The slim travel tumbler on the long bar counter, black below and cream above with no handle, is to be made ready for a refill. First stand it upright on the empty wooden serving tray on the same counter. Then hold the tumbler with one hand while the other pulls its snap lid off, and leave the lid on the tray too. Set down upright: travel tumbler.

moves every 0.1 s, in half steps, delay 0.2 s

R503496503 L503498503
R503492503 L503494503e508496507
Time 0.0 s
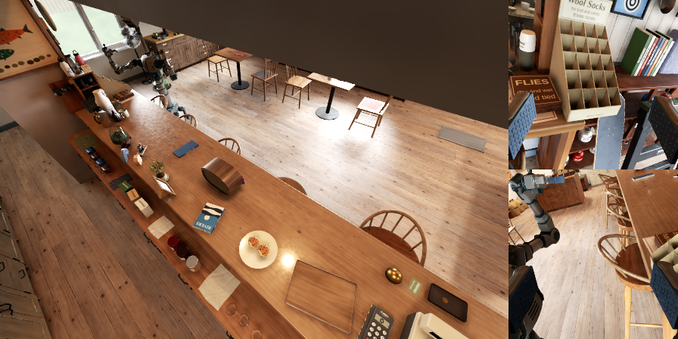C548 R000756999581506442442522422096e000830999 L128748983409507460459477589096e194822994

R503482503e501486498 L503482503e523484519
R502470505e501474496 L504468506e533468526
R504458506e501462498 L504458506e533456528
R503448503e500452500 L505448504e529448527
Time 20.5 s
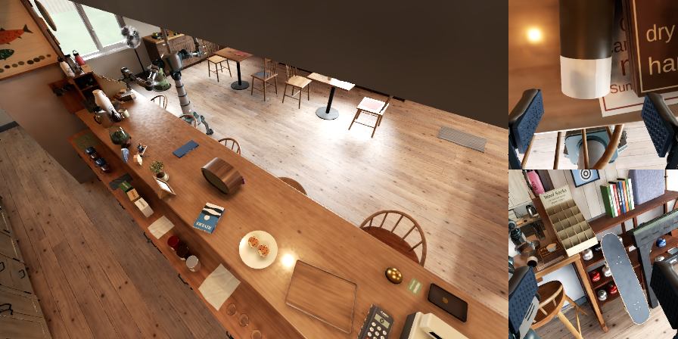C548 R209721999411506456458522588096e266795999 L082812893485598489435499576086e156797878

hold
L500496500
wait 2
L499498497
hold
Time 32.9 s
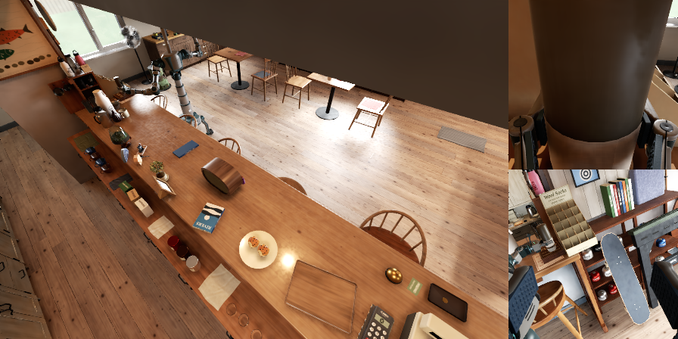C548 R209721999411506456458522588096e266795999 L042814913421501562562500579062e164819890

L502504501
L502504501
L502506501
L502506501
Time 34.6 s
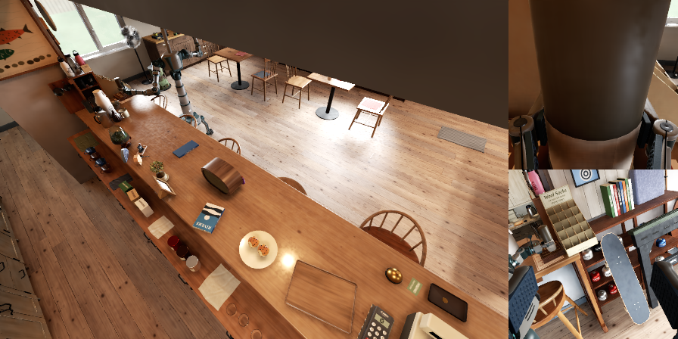C548 R209721999411506456458522588096e266795999 L042817914421501562562500579062e164821891

L503446499
L508430503
L517430506497500503500
L528438510488502511500
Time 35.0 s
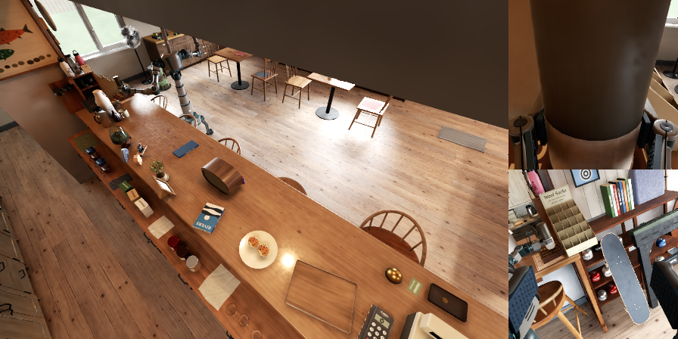C548 R209721999411506456458522588096e266795999 L042810914421502562562500579062e164818889

L540448514478504520500
L551456517474504525500
L557460519474504525500
L559462520473504524500
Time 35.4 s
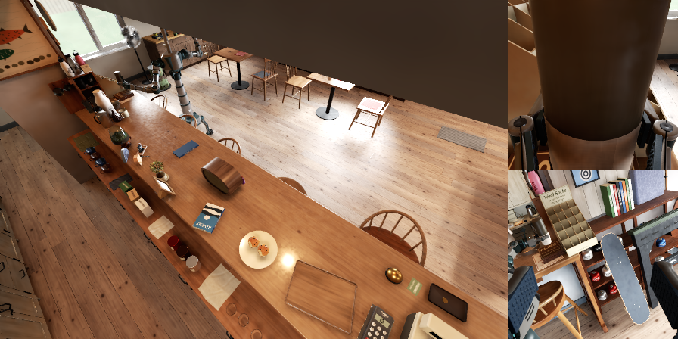C548 R209721999411506456458522588096e266795999 L049798916422501562562515577062e168814886

L559462520473506524500e533524522
L555464523473506524500e527530526
L548468525475506523500
L541470529475506523500
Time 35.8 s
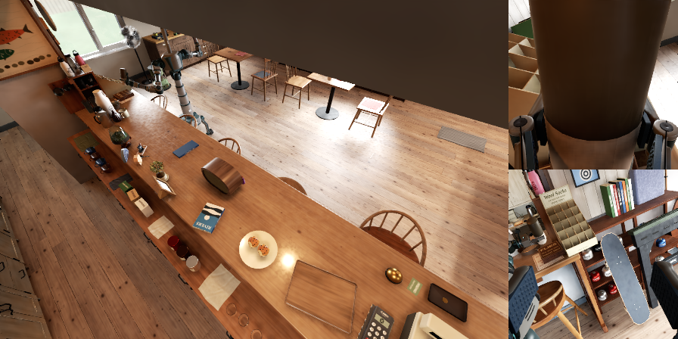C548 R209721999411506456458522588096e266795999 L061790921423501564558542569062e177816889

L533472533473504524500
L525474538473504524500
L517478542474506525500
L507482547476506526500
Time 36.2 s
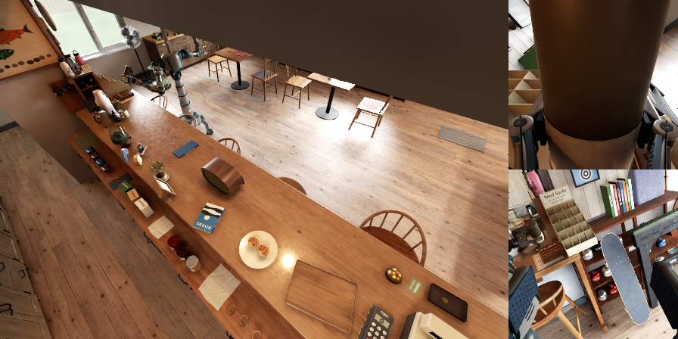C548 R209721999411506456458522588096e266795999 L069785926425500566552563558062e182820893

L499484552476506526500
L489486557476508528500
L481492561478508528500e459506497
L474494565478506526500e454502493
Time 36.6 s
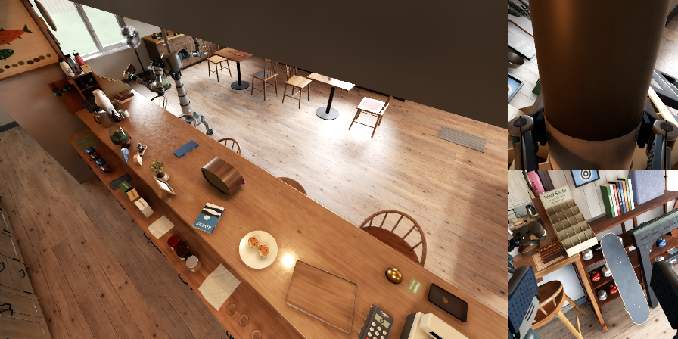C548 R209721999411506456458522588096e266795999 L071781939428499569537584540062e179823894

L468496567476506526500e446500492
L468498569476506526500e441496493
L468498567476506526500e439492492
L468498567476506526500e438490489
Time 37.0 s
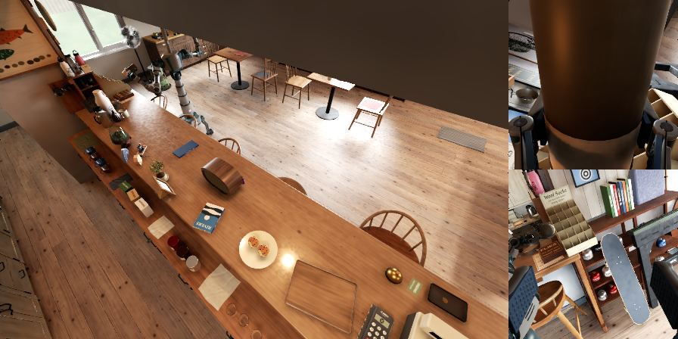C548 R209721999411506456458522588096e266795999 L064781953432497573519596522062e168823893

L470496568478506526500e436484491
L475496567478506526500
L479496567476506526500
L483498568476506526500
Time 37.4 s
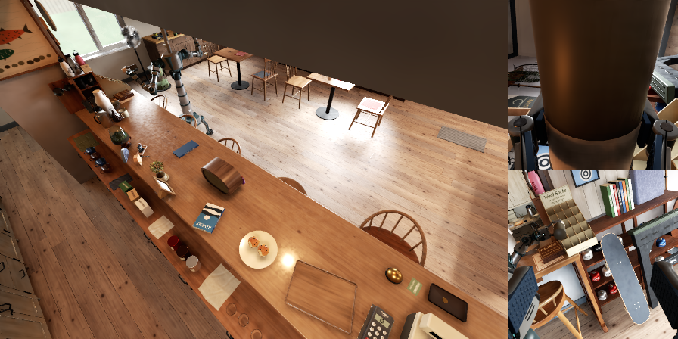C548 R209721999411506456458522588096e266795999 L057780969436497577499600504062e154821891

L487496568476506526500
L491496569476506526500
L493496570478506528500
L498496569481508530500
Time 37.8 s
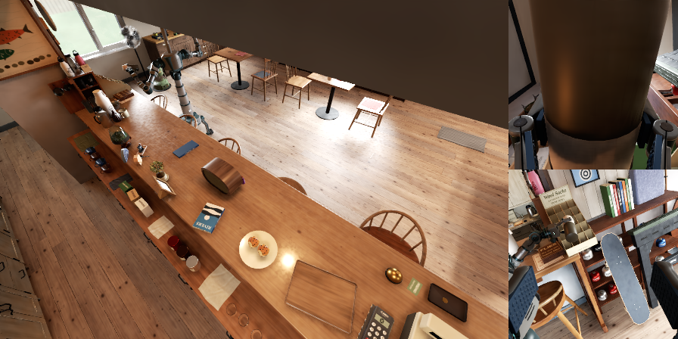C548 R209721999411506456458522588096e266795999 L054780983440498580481597488062e140816891

L504494569483510530500
L508494570485512531500
L510494571487512532500
L512494570488512530500
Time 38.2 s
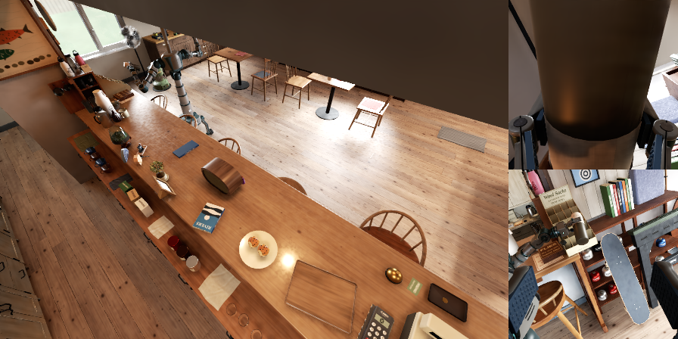C548 R209721999411506456458522588096e266795999 L053780999446497584455586474062e127812894

L518494572488512530500
L522494571487512532500
L524492572487512532500
L527492570485512531500
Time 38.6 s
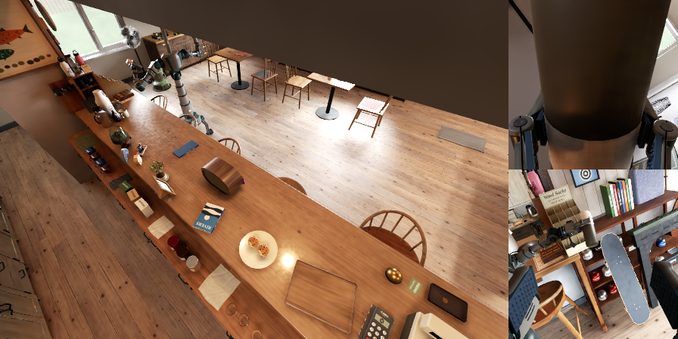C548 R209721999411506456458522588096e266795999 L056779999454493589434570471062e115810900

L529494571485512531500
L530494572487512532500
L531494570487512532500
L531494570485512531500
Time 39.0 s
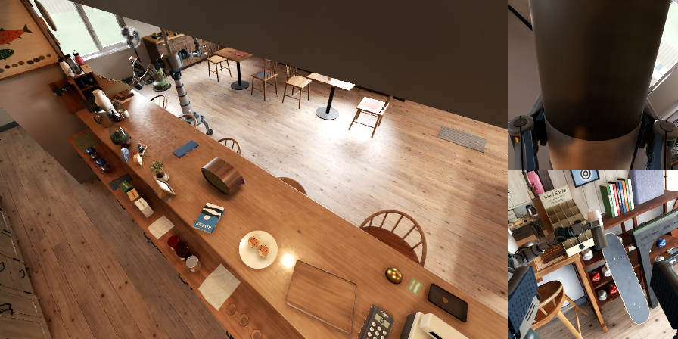C548 R209721999411506456458522588096e266795999 L061778999464493593417548471062e105809909

L530494572485514531500
L529494571487514532500
L527494569487512532500
L526494560488510528500
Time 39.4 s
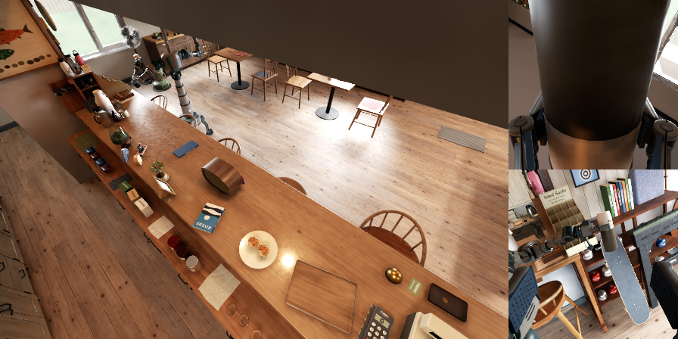C548 R209721999411506456458522588096e266795999 L067777999474495596406523475062e095808921

L522494548490508522500e471478543
L515496530493506514500e478478526
L510496514496504507500
L503496503
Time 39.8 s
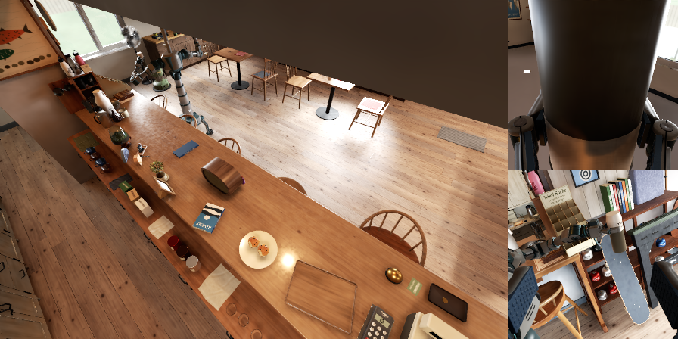C548 R209721999411506456458522588096e266795999 L072777999481498598402502481062e088805933

L501496498
hold
hold
hold
hold
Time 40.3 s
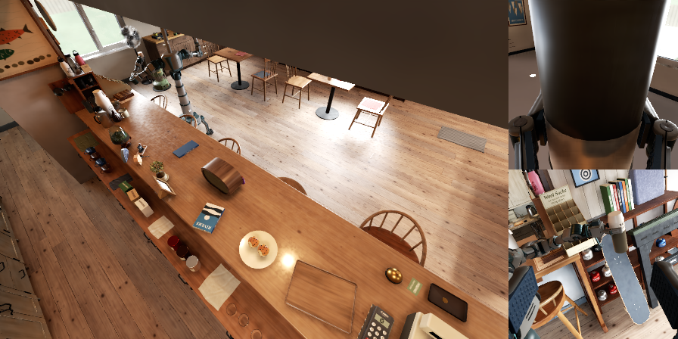C548 R209721999411506456458522588096e266795999 L073777999482499598402500482062e087803934

L500496494
hold
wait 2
B498500501
B492498503
